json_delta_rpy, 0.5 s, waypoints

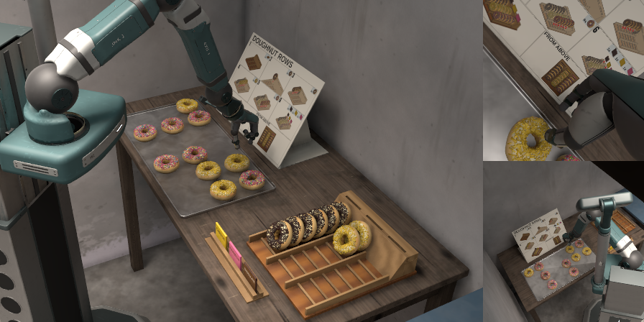R 365 469 866, -3 -4 -100, 57 82 -5, 20, tips 15 22 125, 15 72 126, 7 44 74. Base. Camera 836 -1047 1903, -25 78 -57, 95 31 1

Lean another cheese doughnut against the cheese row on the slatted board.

{"arm": {"position": {"x": 0.0, "y": 0.0, "z": -58.0}, "rotation": {"roll": 0.0, "pitch": 0.1, "yaw": -0.2}, "grip": 0.22, "thumb": {"thumb_x": -0.1, "thumb_y": 0.1, "thumb_z": 0.0}, "index": {"index_x": -0.1, "index_y": 0.2, "index_z": 0.0}, "middle": {"middle_x": 0.0, "middle_y": 0.1, "middle_z": 0.2}}}
